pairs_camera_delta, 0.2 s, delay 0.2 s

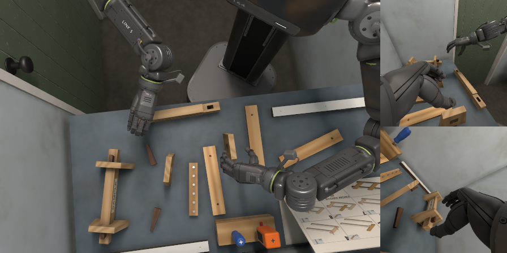R -139 -13 860, -35 47 81, -7 85 -52, 62, tips 13 2 105, 18 77 105, 3 76 105, -10 78 102, -24 78 91. L 128 72 808, -18 -49 85, 98 -19 9, 52, tips 13 -7 105, 18 -72 106, 3 -72 105, -10 -72 102, -23 -74 92. Base. Camera 1062, 0 -15 -99

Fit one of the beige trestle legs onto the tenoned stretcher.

R: position x=+65 y=-28 z=+74 rotation rx=+13.8 ry=-10.2 rz=-7.4 grip=+1 thumb thumb_x=+0 thumb_y=+0 thumb_z=+0 index index_x=+0 index_y=+0 index_z=+0 middle middle_x=+0 middle_y=-1 middle_z=+0 ring ring_x=+0 ring_y=+0 ring_z=+0 little little_x=+0 little_y=+0 little_z=+0 | L: position x=+7 y=+16 z=+65 rotation rx=-6.2 ry=+2.2 rz=+6.9 grip=-1 thumb thumb_x=+0 thumb_y=+0 thumb_z=+0 index index_x=+0 index_y=+1 index_z=+0 middle middle_x=+0 middle_y=+0 middle_z=+0 ring ring_x=+0 ring_y=+0 ring_z=+0 little little_x=+0 little_y=+0 little_z=+0 | base forward=+0 left=+0 turn_left=+0.0
